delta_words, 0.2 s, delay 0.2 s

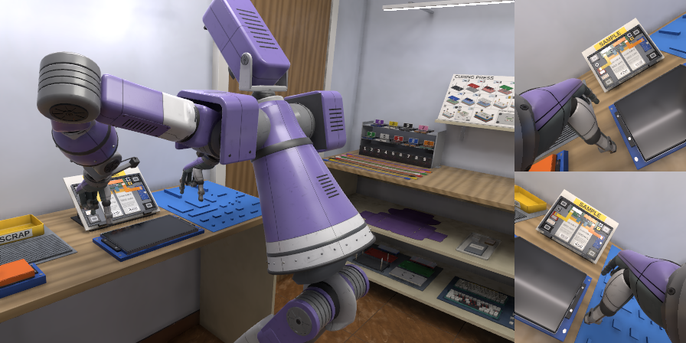R -200 405 1202, -7 99 -9, -74 0 67, 58, tips 15 -3 124, 15 96 126, 6 44 74, -10 40 66. L -409 404 972, 7 99 8, 73 0 -69, 58, tips 15 3 124, 15 -96 125, 6 -43 74, -10 -40 66. Base. Camera 1316, 1 25 97, 100 -5 0

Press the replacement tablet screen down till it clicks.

done
